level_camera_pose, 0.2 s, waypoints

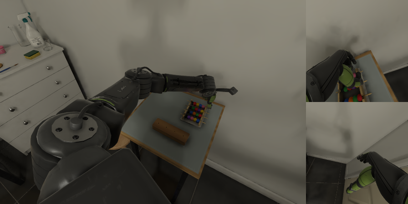R 511 241 -14, 0 100 0, 78 0 62, 96, tips 15 -12 123, 21 106 124, 4 106 125, -13 107 122, -28 104 102. L 311 577 545, 16 98 -9, -43 -1 -90, 17, tips 17 -25 107, 17 -69 107, 6 -44 74, -10 -40 66, -21 -39 60. Base. Head 51 46. Camera 635, 0 72 70, 100 0 0
R628560247500600500578500562096t500500500i500500500m500500500r500500500l500500500 L578644386516598491457499410017t500500500i500500500m500500500r500500500l500500500 B500500500 E500500

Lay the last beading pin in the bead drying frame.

L574636388516598491457499410017m500500499 E499500
